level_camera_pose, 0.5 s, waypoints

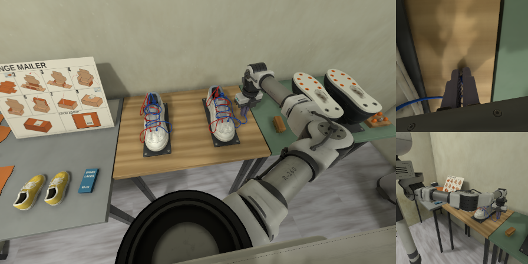R 223 598 557, 1 100 0, 94 -1 34, 4. Base. Head -9 54. Camera 618, 0 80 59, 100 0 0
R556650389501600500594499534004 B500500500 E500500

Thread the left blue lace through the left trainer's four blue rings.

R554651393502600501594498534018
